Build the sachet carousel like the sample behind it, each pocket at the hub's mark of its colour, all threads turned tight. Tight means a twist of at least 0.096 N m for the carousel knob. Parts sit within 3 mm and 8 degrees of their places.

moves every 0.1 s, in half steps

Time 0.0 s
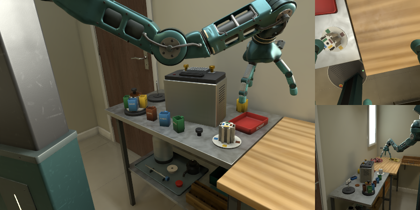C522 R575559404508600500500500400148t500416653i573542653m427542653e507519395

hold
R497502495500502500500t500506500i495497500m505497500
R489504485498508499500t500512500i490494500m510494500
R479510469498516499500t500511500i490494500m510494500
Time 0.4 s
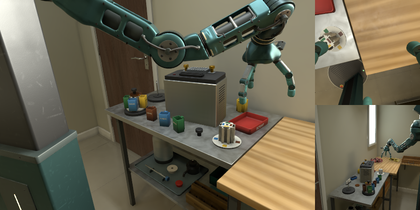C522 R573559402508600499496499400134t500425653i565538653m435538653e506521394

R471516451497524497500t500509500i491495500m509495500
R465520437497532497500t500506500i491495500m509495500
R459522432494534498500t500505500i491495500m509495500
R456522429494536498500t500505500i491495500m509495500
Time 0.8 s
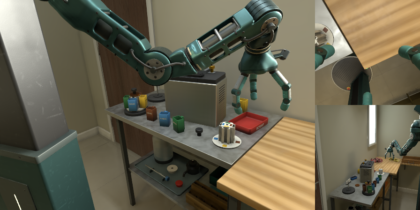C522 R566564388510599494473497404112t500433653i554531653m446531653e498530390

R457522428495536496500t500507500i491495500m509495500
R458524429495536496500t500508500i491495500m509495500
R457524431495536496500t500508500i491495500m509495500
R457524428495536496500t500508500i496498500m504498500
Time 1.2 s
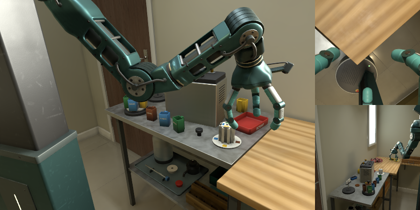C522 R556569373510599489448496415089t500443653i544525653m456525653e487539386

R457524428495534496500t500508500i497498500m503498500
R458524429495534496500t500503500i499500500m501500500
R458524429494536495500t500503499i490494498m510494498
R458524429494536495500i499499500m501499500
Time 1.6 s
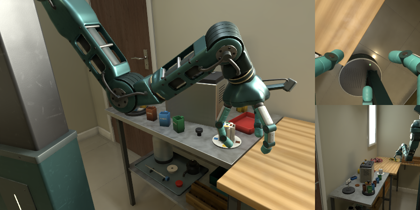C522 R547574357510598483427496431077t500449652i539522652m461522652e477545383

R458524429494536495500t500505499i495497499m505497499
R460524430494536495500t500502500i504502500m496502500
R460526430494534495500i503502500m497502500
R458526429495534493500
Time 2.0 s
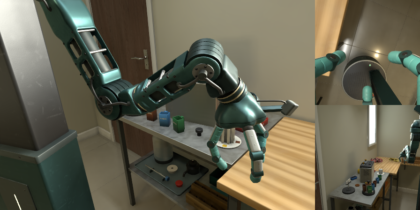C522 R539579342509597477412497453079t500451652i541524652m459524652e469548382

R460524430495534493500
R460526430494536495500
R463528430492536493500
R463530430492534493500
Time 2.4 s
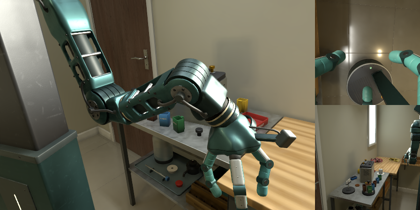C522 R530585326507595471403500478080t500451652i542524652m458524652e463551381

R464528429492534493500
R464528429492534493500
R464530432494534492500
R466530433492534491500
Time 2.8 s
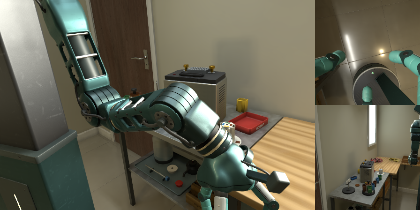C522 R522591311504594466400505503080t500451652i542524652m458524652e459551379

R467528437491532492500
R475522449492524493500
R485514466495516496500
R490508481497510497500
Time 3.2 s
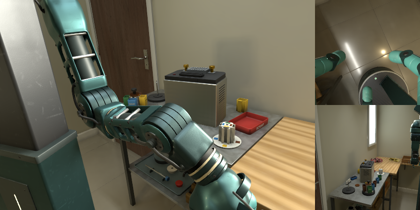C522 R518595301502592461402510519080t500451652i542524652m458524652e458551377

hold
hold
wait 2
R500500500
R500496500
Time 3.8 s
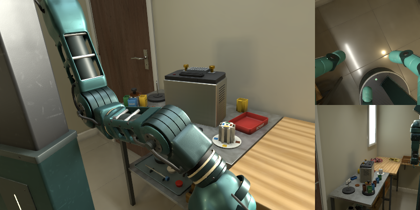C522 R517596300502592461402510520080t500451652i542524652m458524652e457551377

R500482500e501482498
R500464500e501464498
R500452500e501454498
R500446500e501456498
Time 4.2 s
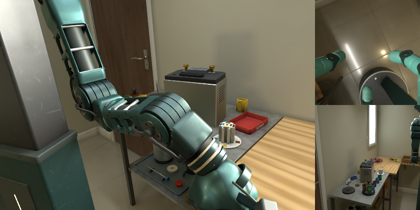C522 R517589300502592461402510520080t500451652i542524652m458524652e458545377

R500452500e501458498
R500460500e500458500
R499460502e500458500
R500458500e500458500
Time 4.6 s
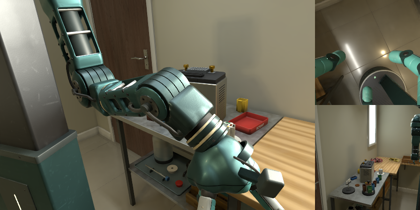C522 R517579300502592461402510520080t500451652i542524652m458524652e458536377

R500468500e500458500
R500484500e500470500
hold
hold
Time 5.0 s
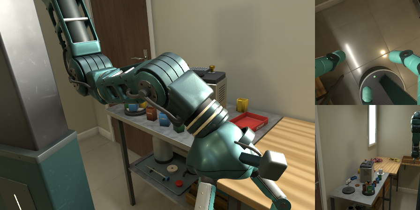C522 R517575300502592461402510520080t500451652i542524652m458524652e458530377

hold
hold
hold
B504500504
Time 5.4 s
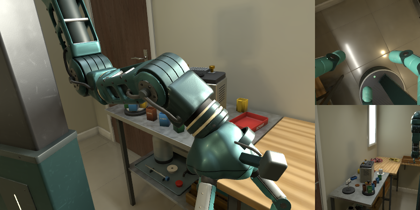C522 R517575300502592461402510520080t500451652i542524652m458524652e457530377

B514500513
B526501524
R503498508499500502500 B537501535
B546502543
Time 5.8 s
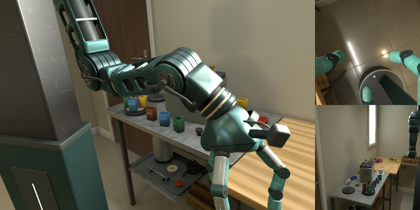C522 R528575318505592461401510512080t500451652i542524652m458524652e462530388

R504498511 B554502550
B560503556
B564504560
B566504562
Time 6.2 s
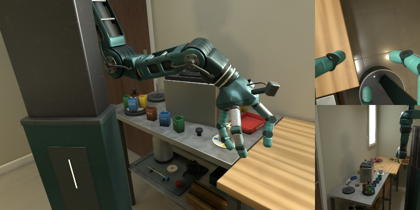C522 R547575362511592463401510494080t500451652i542524652m458524652e469530418

B566504560
B564503558
B560503554
B554503549
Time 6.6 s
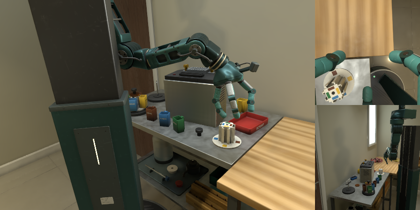C522 R558575409517592465403510478080t500451652i542524652m458524652e471530451

B545502542
B535502532
B524501522
R499500492 B513501511
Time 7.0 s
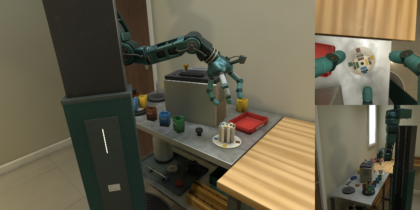C522 R560575434521592466405510469080t500451652i542524652m458524652e470530470

R501500490
hold
hold
hold
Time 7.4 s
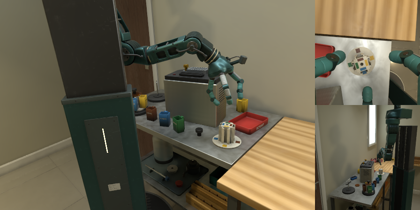C522 R560575432521592467405510469080t500451652i542524652m458524652e470530471

hold
hold
hold
hold
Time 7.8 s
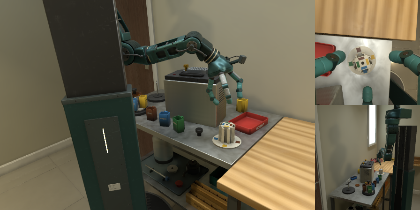C522 R560575433521592467405510469080t500451652i542524652m458524652e470530471

hold
R499514502503498497500
R499530507505498497500
R499552513504498498500
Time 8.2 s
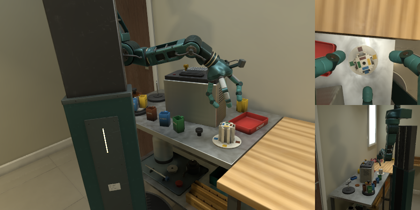C522 R560579434522592469406512468080t500451652i542524652m458524652e469530471

R502562515
R502556515497498500500
R502538513496498502500
R502520507
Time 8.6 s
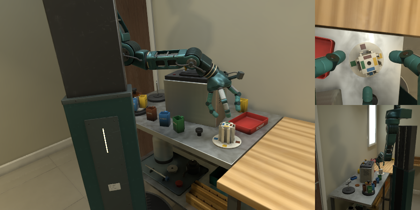C522 R560590437522592468406510467080t500451652i542524652m458524652e469530472

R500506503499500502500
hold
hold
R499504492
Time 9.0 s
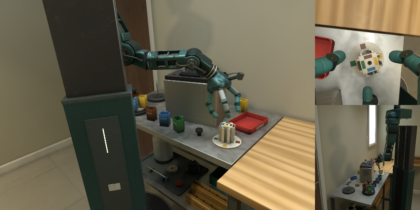C522 R560590437521592467406510467080t500451652i542524652m458524652e470530472

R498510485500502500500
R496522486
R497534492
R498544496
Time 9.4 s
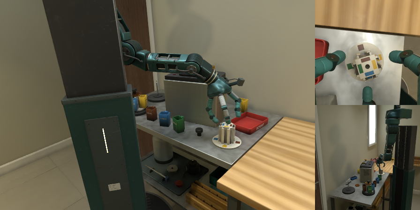C522 R560596434521592467406510468080t500451652i542524652m458524652e470530471

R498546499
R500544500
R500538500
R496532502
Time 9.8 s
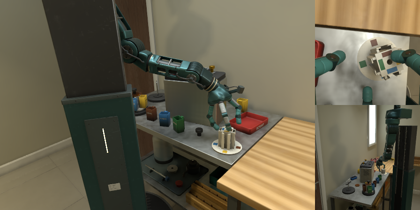C522 R560602434522591465406510468082t500451652i544525651m458524652e473528470

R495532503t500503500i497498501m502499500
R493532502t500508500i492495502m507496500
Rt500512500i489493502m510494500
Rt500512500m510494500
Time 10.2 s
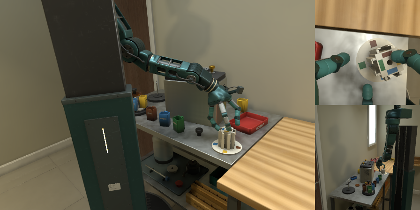C522 R560602434522590462406509468070t500461652i543525650m465520652e474528470

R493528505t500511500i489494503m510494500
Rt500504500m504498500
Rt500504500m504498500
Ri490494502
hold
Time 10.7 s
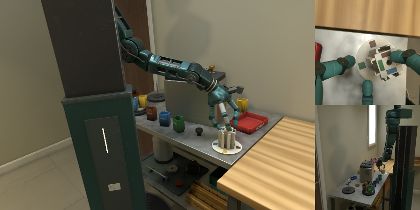C522 R560602433522590462406509468057t500470652i543525650m473516652e474528470

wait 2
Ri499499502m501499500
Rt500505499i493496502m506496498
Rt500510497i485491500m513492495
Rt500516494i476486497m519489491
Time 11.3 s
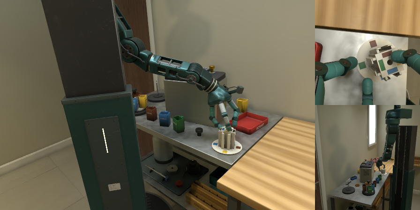C522 R561602434522590462406509468050t500475651i544525650m479512650e474528470

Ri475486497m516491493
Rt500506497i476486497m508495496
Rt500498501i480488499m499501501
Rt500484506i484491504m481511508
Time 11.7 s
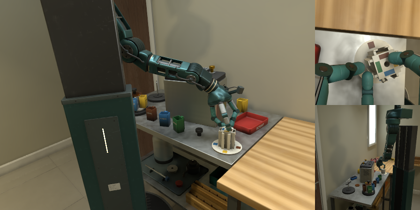C522 R560602432522590462406509468029t500485647i540523649m493504644e474528470

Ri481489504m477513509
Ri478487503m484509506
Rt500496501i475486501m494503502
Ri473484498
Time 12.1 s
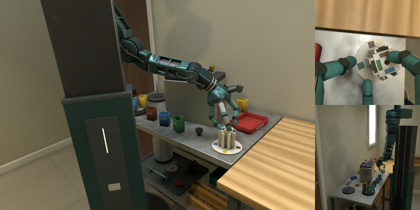C522 R560601433522589460406510468054t500470652i539522655m473516653e474528470

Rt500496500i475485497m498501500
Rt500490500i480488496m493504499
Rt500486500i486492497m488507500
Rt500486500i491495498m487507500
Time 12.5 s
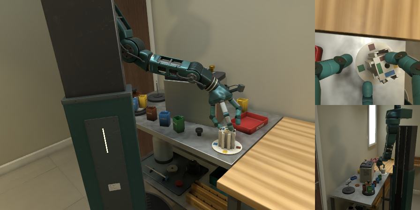C522 R561601432523589460406510468062t500461652i536521654m467519652e475528470

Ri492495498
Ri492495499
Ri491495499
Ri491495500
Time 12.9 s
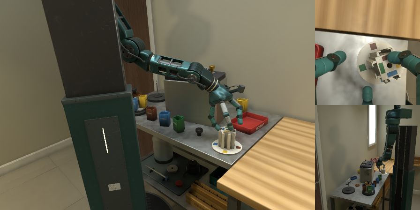C522 R562602433523589461406510467077t500452652i539523652m459524653e475528470

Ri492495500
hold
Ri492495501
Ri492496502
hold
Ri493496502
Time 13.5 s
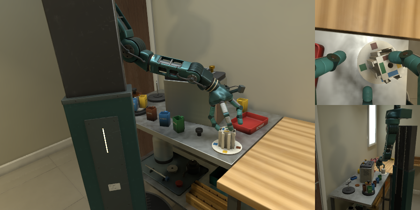C522 R562602433523590462406510467078t500452652i540523651m459524653e475527470

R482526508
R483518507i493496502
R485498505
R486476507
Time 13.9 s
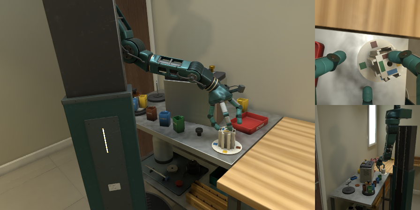C522 R561601434521591464406509467078t500452652i540523653m459524653e473529470

R492452503i495497500
R497436500i503502500
R494454500507502498500i506504499
R490484502513500498500i506504499
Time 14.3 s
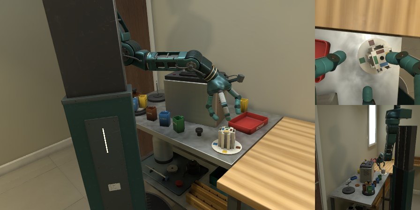C522 R559591434522592468406511468076t500452652i538522653m459524653e469530471

R490510505513500501500
R492522506506502505500
R495520506
hold
